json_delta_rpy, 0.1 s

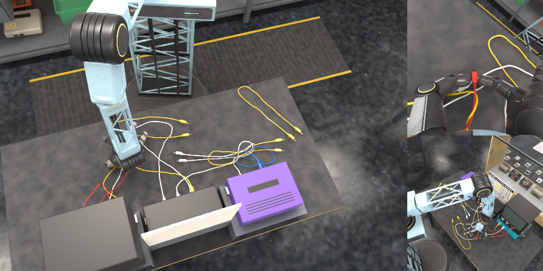R 572 -136 25, -41 -31 -85, -77 62 14, 14, tips 0 -21 158, 30 125 157, 0 16 160, -30 125 156. Base. Camera 1095 139 1374, -41 5 -91, -1 100 6

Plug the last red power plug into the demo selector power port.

{"arm": {"position": {"x": -0.2, "y": -0.9, "z": -2.3}, "rotation": {"roll": 1.7, "pitch": -1.6, "yaw": -0.1}, "grip": 0.04, "thumb": {"thumb_x": 0.0, "thumb_y": 1.3, "thumb_z": 0.1}, "middle": {"middle_x": 0.0, "middle_y": -1.5, "middle_z": 0.0}}}
